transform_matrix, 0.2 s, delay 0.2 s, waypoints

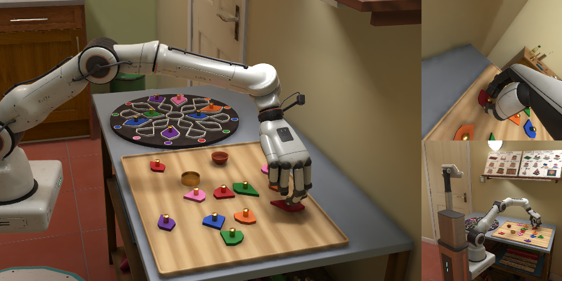R 825 -176 44, 1 0 -100, 34 -94 0, 22, tips 22 45 176, 34 89 178, 9 89 178, -14 57 94, -31 55 85. Base. Camera 508 -1400 789, 8 90 -43, 100 -8 2
matrix: 0.940 0.340 0.007 0.825 0.340 -0.940 0.003 -0.176 0.007 0.000 -1.000 0.044; gripper: 0.022; thumb: 0.022 0.045 0.176; index: 0.034 0.089 0.178; middle: 0.009 0.089 0.178; ring: -0.014 0.057 0.094; little: -0.031 0.055 0.085
base: 0.000 0.000 0.000

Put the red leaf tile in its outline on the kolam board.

matrix: 0.940 0.340 0.008 0.825 0.340 -0.940 0.003 -0.177 0.008 0.000 -1.000 0.038; gripper: 0.012; thumb: 0.021 0.049 0.176; index: 0.034 0.083 0.178; middle: 0.009 0.082 0.178; little: -0.030 0.056 0.084
